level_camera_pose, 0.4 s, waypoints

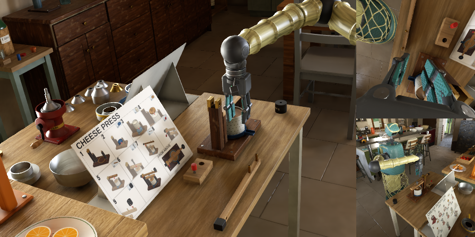R 123 728 1312, 0 100 1, -88 0 48, 41. Camera 1681, -5 48 88, 99 11 0
R531682578500600501412500548041

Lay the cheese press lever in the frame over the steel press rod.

R524700546500600500412500547041
